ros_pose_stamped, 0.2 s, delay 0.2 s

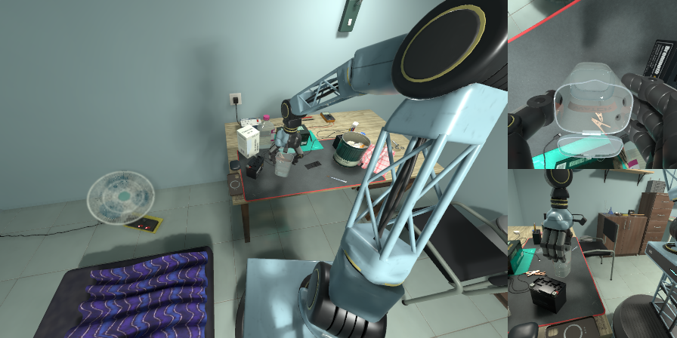R 644 70 884, 1 0 -100, 29 96 1, 80, tips 0 -52 176, 30 44 178, 0 51 178, -30 44 178. Base. Head 2 48. Camera 19 206 1496, 67 2 -74, 3 -100 0
pose: {position: {x: 0.6441, y: 0.0700, z: 0.8835}, orientation: {x: 0.148, y: 0.989, z: 0.003, w: 0.004}}
gripper: {position: 0.0795}
thumb: {thumb_x: 0.0000, thumb_y: -0.0516, thumb_z: 0.1757}
index: {index_x: 0.0303, index_y: 0.0445, index_z: 0.1779}
middle: {middle_x: 0.0000, middle_y: 0.0512, middle_z: 0.1784}
ring: {ring_x: -0.0303, ring_y: 0.0438, ring_z: 0.1775}
base: {forward: 0.0000, left: 0.0000, turn_left: 0.000}
head: {pan: 0.034, tilt: 0.839}

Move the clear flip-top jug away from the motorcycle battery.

pose: {position: {x: 0.6446, y: 0.0498, z: 0.8791}, orientation: {x: -0.092, y: 0.996, z: 0.002, w: 0.004}}
gripper: {position: 0.0646}
thumb: {thumb_x: 0.0000, thumb_y: -0.0414, thumb_z: 0.1748}
index: {index_x: 0.0303, index_y: 0.0402, index_z: 0.1776}
middle: {middle_x: 0.0000, middle_y: 0.0414, middle_z: 0.1780}
ring: {ring_x: -0.0303, ring_y: 0.0410, ring_z: 0.1773}
base: {forward: -0.0001, left: 0.0000, turn_left: 0.000}
head: {pan: 0.035, tilt: 0.839}
